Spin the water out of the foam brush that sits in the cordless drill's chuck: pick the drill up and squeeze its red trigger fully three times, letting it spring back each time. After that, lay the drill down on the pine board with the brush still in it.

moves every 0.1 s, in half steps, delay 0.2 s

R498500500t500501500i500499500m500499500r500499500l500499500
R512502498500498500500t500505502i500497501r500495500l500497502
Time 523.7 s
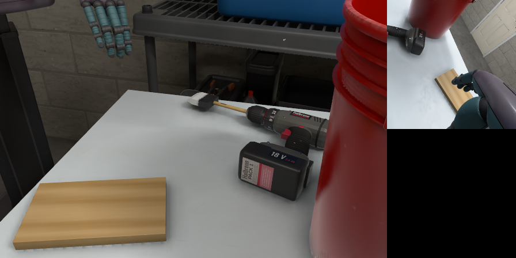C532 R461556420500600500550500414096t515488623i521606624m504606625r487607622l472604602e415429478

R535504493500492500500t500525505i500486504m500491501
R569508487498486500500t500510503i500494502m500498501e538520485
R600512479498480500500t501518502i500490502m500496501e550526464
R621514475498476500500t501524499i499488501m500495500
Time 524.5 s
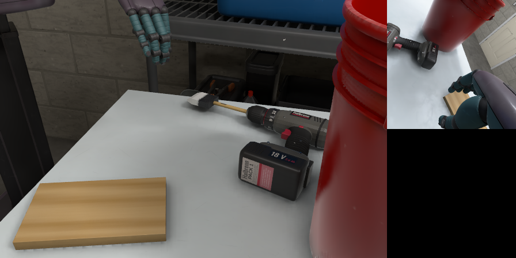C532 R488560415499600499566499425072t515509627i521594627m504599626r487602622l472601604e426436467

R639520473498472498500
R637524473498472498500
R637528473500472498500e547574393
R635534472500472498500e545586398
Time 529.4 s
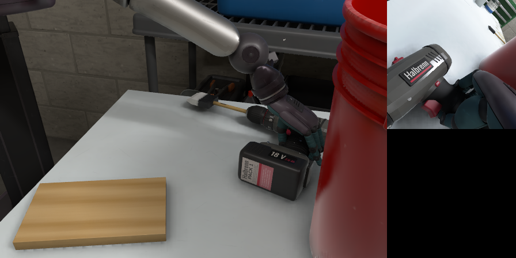C532 R554611401499600497593500463027t521531625i525580630m504567623r486568621l472601604e450518424

Rt502540481m501483491r502483493
Rt500539481r502483492
hold
hold
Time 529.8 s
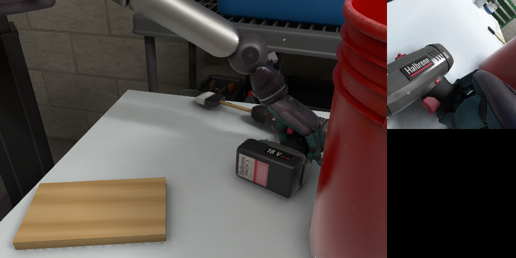C532 R554611401500600497593499463024t524531624i525577629m504563621r486563620l471601604e449518424

R494484503499500504500
R495470505499500506500
R493448505
R489424506
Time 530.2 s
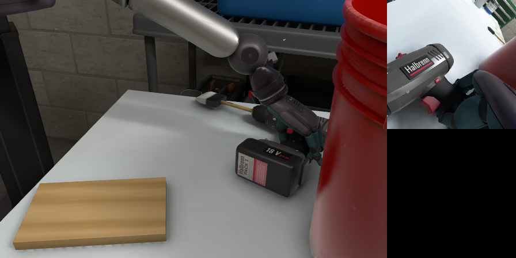C532 R554611401500600497593499463023t525531624i525576629m505563621r486563619l471601604e450517423

R472406512
R447400522500502502500
R421404534505504503500e482334489
R402422539507504505500e479340506
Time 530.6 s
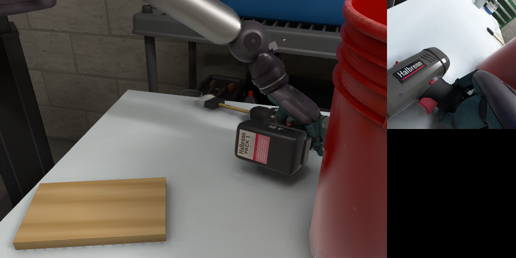C532 R552602402498600496593500463021t523531624i526576629m505559619r487555615l471602604e449501420

R392440543507506505500e484362521
R387460546509506504500e488382541
R385474547509506504500e493400560
R383482549509506504500e501414587
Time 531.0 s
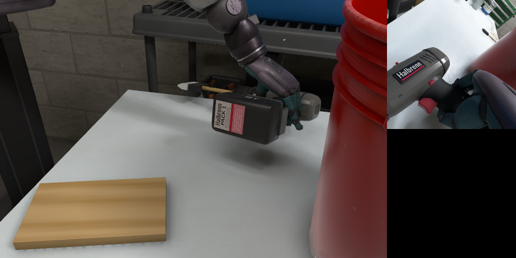C532 R538592408497600499592502461021t523531624i526576629m505558619r487555615l471602604e447477424

R381490549509506504500
R381498549509506504500e516458648
R383506547509506504500e519484653
R382514545509506504500e514504638
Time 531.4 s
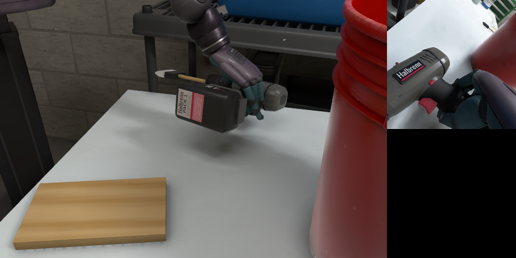C532 R520591416496600503591505459021t523531624i526576629m505558618r487555615l471602604e448465445

R384528541509508504500e510520606
R391536535507506505500e510534582
R414544529e512546563
R437550522e515554544
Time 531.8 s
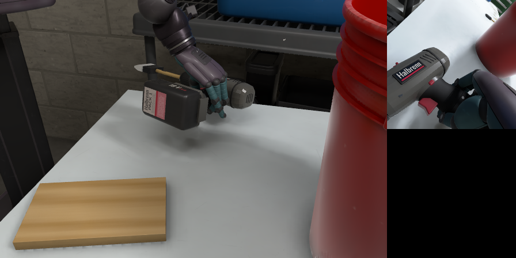C532 R503595423494600507590508456021t523531624i526576629m505558618r487555615l471602603e451468468

R460550514502502502500e515554526
R475544509e514550511
R487534505e512540498
R492524502e509528492
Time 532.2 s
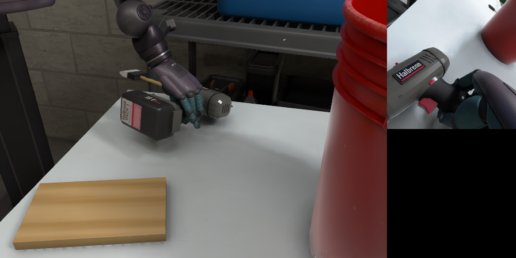C532 R493604427494599508589510455021t523531624i526576629m505558618r487555615l471603603e453477476

R494514501e506520489
R494508501e504512489
Re502506491
Re503502493
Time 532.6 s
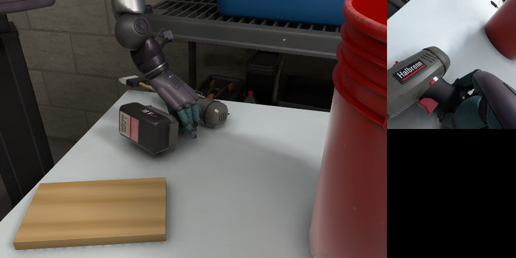C532 R492609427494599509589510455020t523532624i526576629m505558618r487556616l471603603e454481476

Re500500498
Re501500496
Re499500496
Re499498494
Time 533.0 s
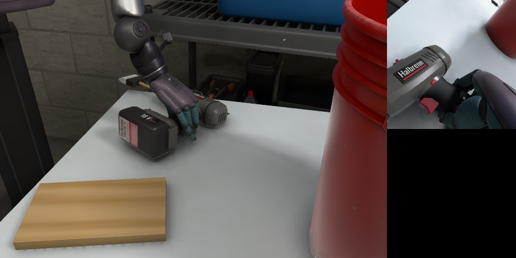C532 R492610427494599510589510455020t523532624i526576629m505558618r487556616l471603603e454482476

Re501498494
Re501498494
Rt497518493i501505500m500505499r499508501l499505497e501498494
Rt489477500i501514499m501509498r500511500e501498494
R498494500t487462500i501517498m501510499r501514502e501498494
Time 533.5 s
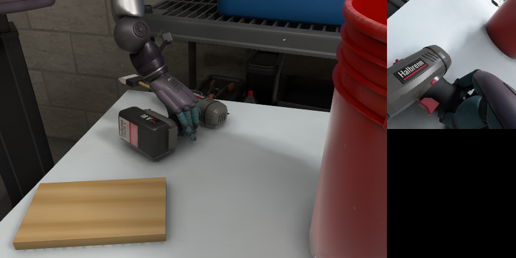C532 R492610427494599510589510455021t523532624i527578629m505560619r486558617l471604602e454482476

Rt491463499i500516497m502513501r501519504e500498492
R500502500498500500500t499473497i495521494m501518504r504519503e501500494
Rt504491499i497508498m500519504r503519501e501502496
Rt505500501i499498501m498519502r500520499
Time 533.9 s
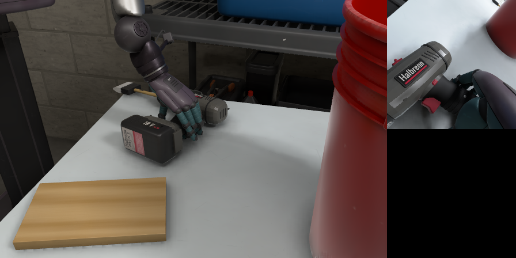C532 R492610427493599510589510455080t511494623i526600626m507579621r488581621l470608600e454481475

Ri499493502m498520500r498516499
Rt501504501i498495501m498510501r498509500
Ri497501499m499502501r499505501
Ri497502499m500496502r499504501
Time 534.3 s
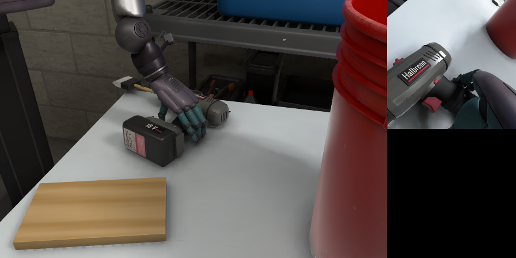C532 R492610427493599509589510455090t516495624i523598626m505601623r488602620l470608600e454482475

Ri498500499m500494502r499504500
Ri500498500m500491501
Rm500491501r500501500
Ri501500501m500493500
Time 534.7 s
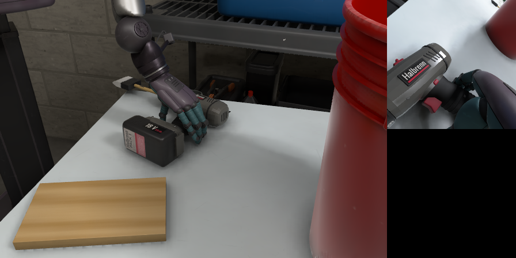C532 R492610427494599509589509455087t515496624i521598625m505597625r487607621l470608600e454482476

R496500501m500499500
R496490501m499505499
R496474501m499511498
R498452500m500511498
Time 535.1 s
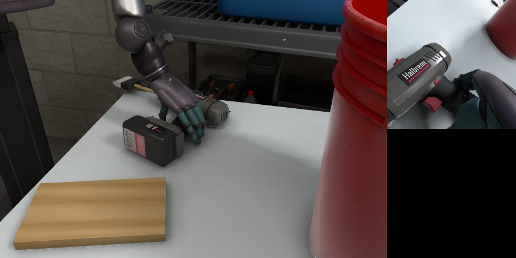C532 R492610427493599509589510455085t515496624i522598626m504594625r487607621l470608600e454482476

R498434500i500500499m500503500
R496424501m500497502e474422483
R498420500500498500500i499501499e472418479
R498428500500490500500e472426473
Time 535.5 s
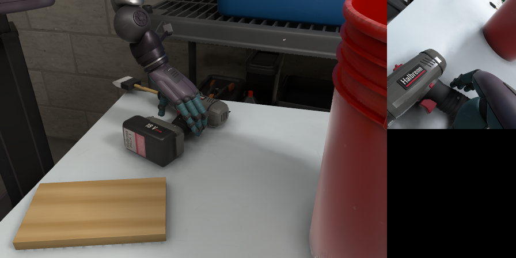C532 R492602427493599509589510455089t515496624i522598626m504601624r487607621l470608600e452473474

R498438500500476500500e475440466
R500454500500458498500e484458458
R500468500500440498500
R502480500500424498500
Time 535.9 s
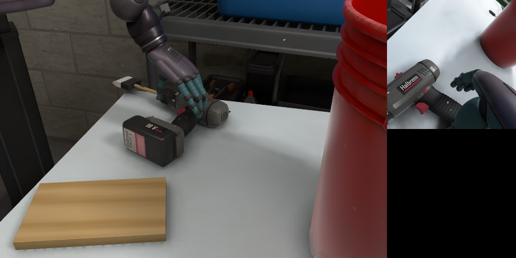C532 R492592427493599508593510464088t515496624i521599625m504599625r487607621l470608600e448463470

R502490500500412498500
R502494500500404498500
R500498500500400500500
R500498500502398500500
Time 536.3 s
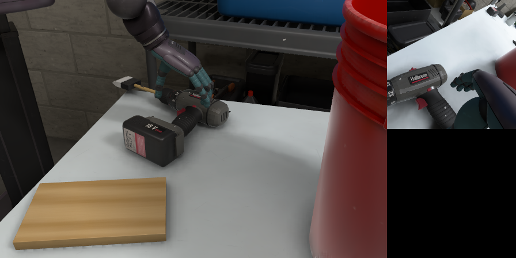C532 R493589427491600504599509508088t515496624i521599625m504599625r487607621l470608600e448462461

R500498500502398500500e517538462
R500498498502398498500
R498498498502398498500
R498498498502400498500e518550476
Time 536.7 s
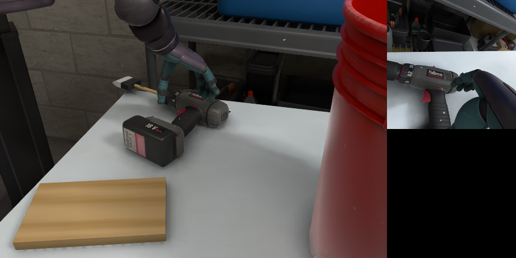C532 R494589427491600499580508559088t515496624i521599625m504599625r487607621l470608600e451467455

R500498498502400500500
R500498500502400500500
R500498498502400500500e516554489
R500498498502398500500
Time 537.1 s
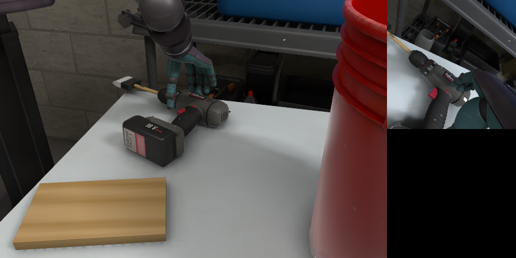C532 R494589426494600495537507593088t515496624i521599625m504599625r487607621l470608600e453474451

R500498498502398500500
R502498500502398500500e515554505
R502498500502400500500
R502498500502400500500
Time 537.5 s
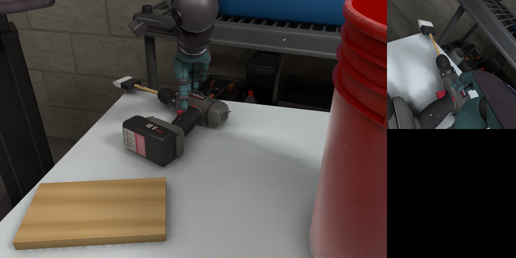C532 R495589426498600493475506597088t515496624i521599625m504599625r487607621l470608600e455482450

R502500500502402500500
R500506498500410502500e506532509
R498514498500424502500e499512474
R498530500500442502500e494510450
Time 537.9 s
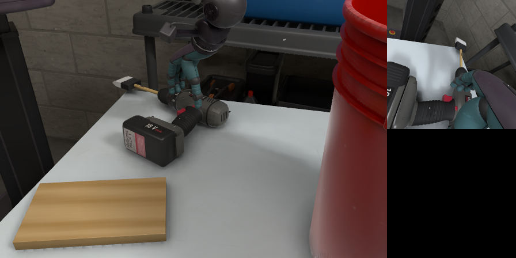C532 R496590425501600494434505575088t515496624i521599625m504599625r487607621l470608600e457488453

R502542498500458500500e495520444
R502536498500474498500e499522462
Re500516480
R498508500
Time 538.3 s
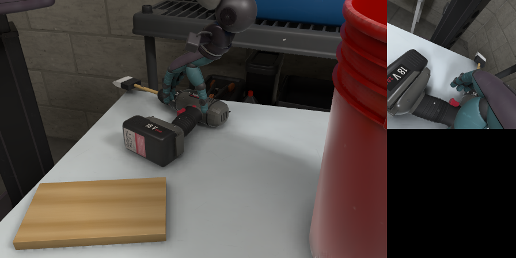C532 R496595425502600495416504555088t515496624i521599625m504599625r487607621l470608600e456490446

hold
hold
hold
R496510503500496500500e501512494
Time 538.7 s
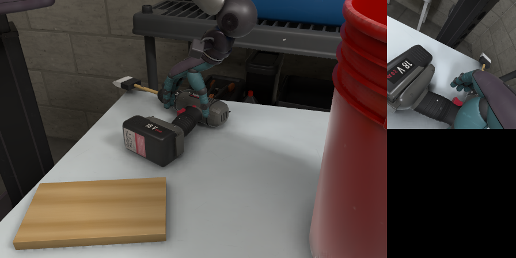C532 R496597425503600495415505553088t515496624i521599625m504599625r487607621l470608600e456490445

R494522503500492500500e501520485
R493540503500488500500e499530476
R492550502500484500500e497536472
R492552502
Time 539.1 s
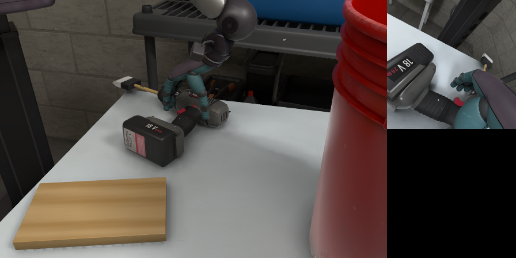C532 R496600426502600495413505550088t515496624i521599625m504599625r487607621l470608600e456492443

R494550501
R496540499
R496528499
R498516500
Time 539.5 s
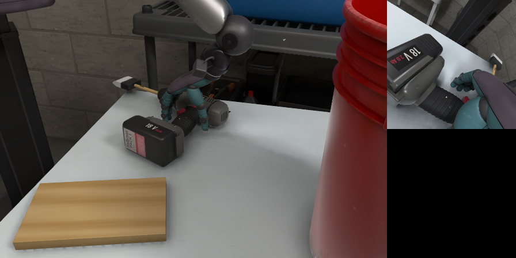C532 R495608426503600495411505545088t515496624i521599625m504599625r487607621l470608600e456498440

hold
hold
hold
hold
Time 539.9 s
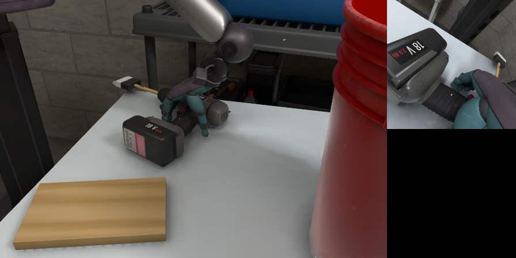C532 R495610425503600495411505545088t515496624i521599625m504599625r487607621l470608600e456501440

Rt500516500i500490501m500485500
Rt500532500i501479502m500483501
Rt499539499i503483502m499488503
Rt503542491i502480499m500481496
R496498501t503524494i501480497m501481495
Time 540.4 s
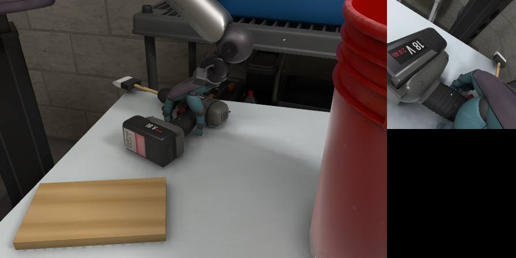C532 R495610425503600495411505545045t515523625i522581627m504584627r487607621l470608600e456501440

Rt498501500i500480496m501481494
Rt499519495i499480496m501482493
Rt498521495i499481495m501483492
Rt499523494i498481494m501483491
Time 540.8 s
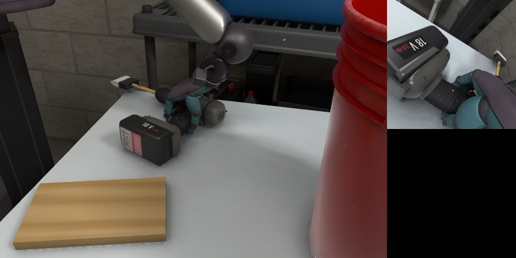C532 R495610426503600495411505545024t514529625i525568626m504567623r487607621l470608600e456501440

Rt499522494
Rt499523494
Ri496484495
hold
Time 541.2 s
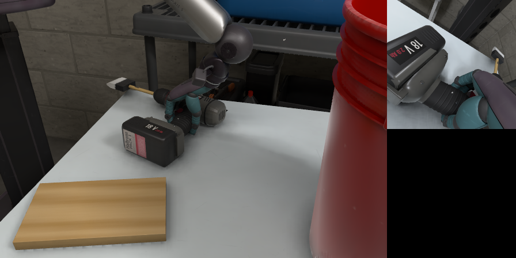C532 R495611425503600494411505546022t513529626i526566625m506565622r487607621l470608600e456500440

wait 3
R498490502
hold
hold
R498490502
hold
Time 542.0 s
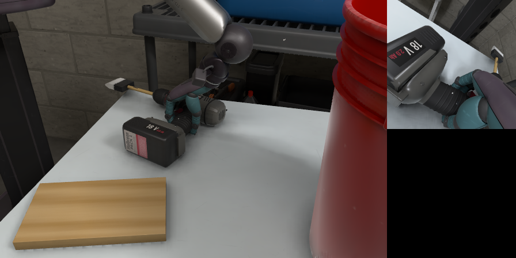C532 R495611425503600495411505545022t512528626i524566625m506565622r487607621l470608600e456500440

hold
hold
R496480501
R496468501
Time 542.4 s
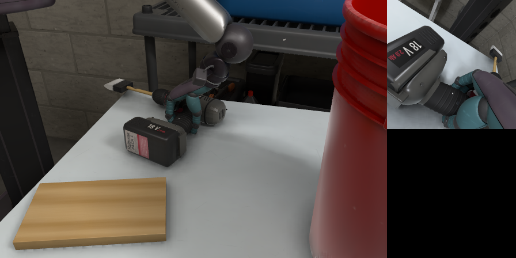C532 R495610426503600495411505545022t511528625i524566625m506565622r487607621l470608600e456500440

R496452501
R496436501
R493412503
R491398504
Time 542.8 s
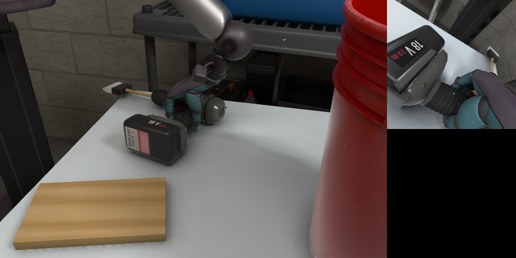C532 R495606426504600494411506545022t510529625i524566625m506566623r487607621l470608600e456496440

R489392504
R484396503
R482408503e477430486
R482420503e475440476
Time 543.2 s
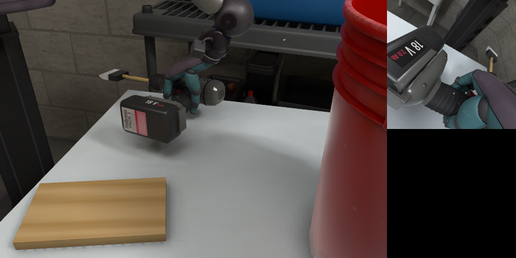C532 R494594426504600494411506545022t510529625i525566625m506566623r487607621l470608600e454482441

R485436505e483460473
R487450505e488474478
R491466504
hold
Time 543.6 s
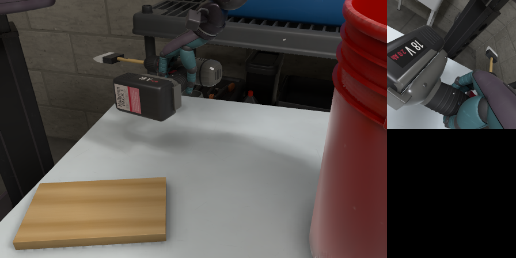C532 R492583426504600494411506545022t509529625i525566625m506566623r487607621l470608600e450473438

hold
R496488501
R496488501503500504500
hold
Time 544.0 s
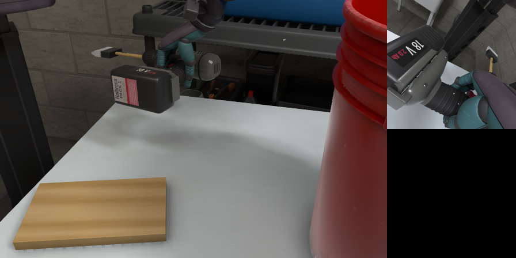C532 R492581426504600494411506545022t509529625i525566625m506566623r487607621l470608600e450472437

hold
hold
hold
hold
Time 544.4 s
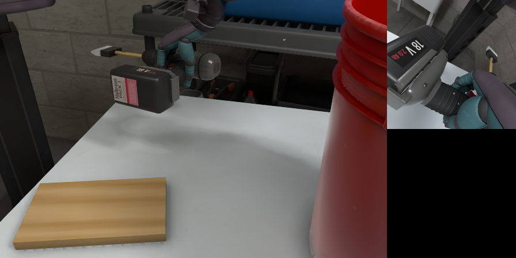C532 R492581426503600495411505545022t509529625i525566625m506566623r487607621l470608600e450472437

R496492501
R496494501
hold
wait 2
Rt507522495r501496501l501498501
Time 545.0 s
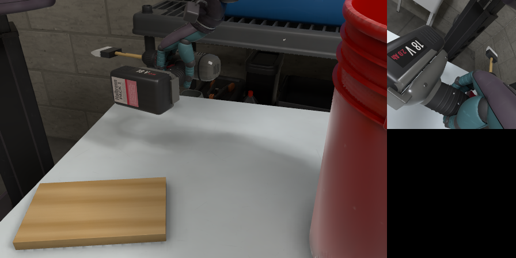C532 R492581426503600495411505545022t509529625i525566625m506566623r487607621l470608600e450473437

Rt509522495r500486502l502489506
Rt511522495r499480503l500483508
Rr497479502l495482507
Rt505523494r498480499l497481505
Rt499524494m499486492r500480498l498481503
